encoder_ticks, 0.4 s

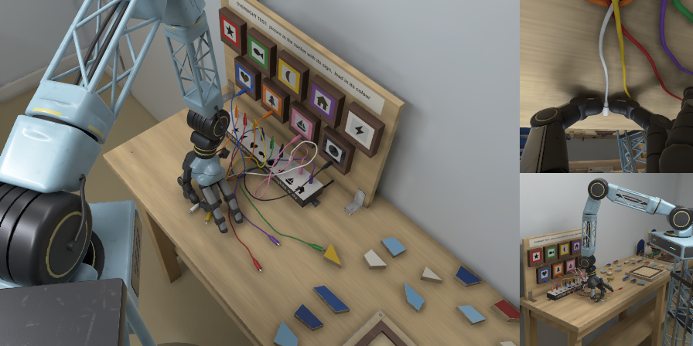R joints 22 69 -5 109 19 23 93, 464 -189 6, -29 19 -94, -72 -69 8, 7, tips 0 -17 157, 30 125 157, 0 13 160, -30 125 157. Torso joints 821. Base. Camera -302 -284 1156, 60 -6 -80, -10 -99 0
2302,2829,1995,3293,2266,2313,3112,7,0,-17,157,30,125,157,0,13,160,-30,125,157,821,0,0,2048

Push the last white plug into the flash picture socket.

2299,2811,1990,3306,2266,2320,3113,0,0,-15,156,30,121,160,0,7,157,-30,121,160,821,0,0,2048
